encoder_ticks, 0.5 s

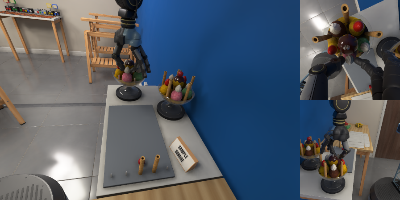R joints -19 39 -7 99 5 41 53, 728 171 187, 1 -1 -100, 74 -67 2, 26, tips 0 -27 176, 30 98 175, 0 22 178, -30 95 176. Torso joints 561. Camera 508 -415 462, 44 68 -59, 88 -46 12
1826,2496,1974,3177,2104,2516,2647,26,0,-27,176,30,98,175,0,22,178,-30,95,176,561

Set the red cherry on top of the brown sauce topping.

1883,2436,1980,3253,2092,2498,2560,51,0,-39,176,30,122,159,0,36,178,-30,123,159,561
